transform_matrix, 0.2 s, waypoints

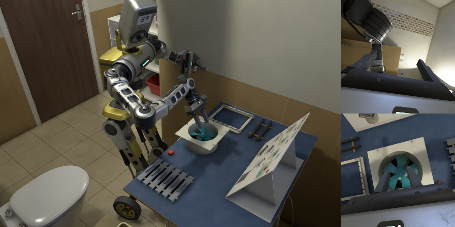R 478 -150 979, 48 -15 -87, -29 -96 0, 46. L 322 -56 1214, -3 -97 24, 1 24 97, 110. Base. Camera 722 -1214 1810, -30 76 -58, 94 35 -1
right matrix: 0.829 -0.292 0.477 0.478 -0.253 -0.956 -0.147 -0.150 0.499 0.002 -0.867 0.979; gripper: 0.046
left matrix: 0.999 0.012 -0.033 0.322 -0.035 0.244 -0.969 -0.056 -0.004 0.970 0.244 1.214; gripper: 0.110
base: 0.000 0.000 0.000

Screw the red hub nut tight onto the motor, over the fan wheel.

right matrix: 0.829 -0.293 0.476 0.478 -0.253 -0.956 -0.148 -0.150 0.499 0.002 -0.867 0.978
left matrix: 0.928 -0.372 -0.011 0.323 -0.012 0.001 -1.000 -0.060 0.372 0.928 -0.004 1.161
